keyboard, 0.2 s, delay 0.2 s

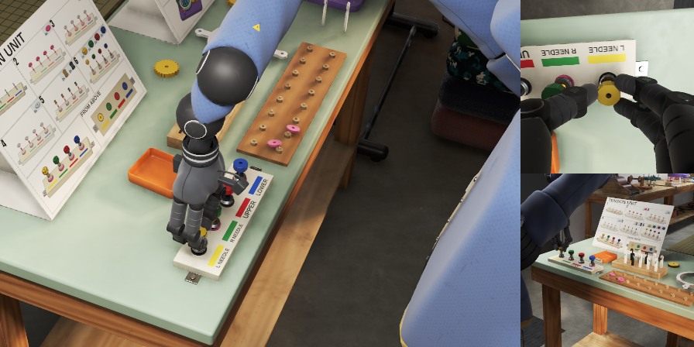R -42 1138 1040, 0 100 0, -47 0 -88, 17, tips 0 -21 177, 15 17 178, -15 19 177. Base. Camera 2071, 4 69 72, 100 -6 0

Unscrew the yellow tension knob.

> q21 x15
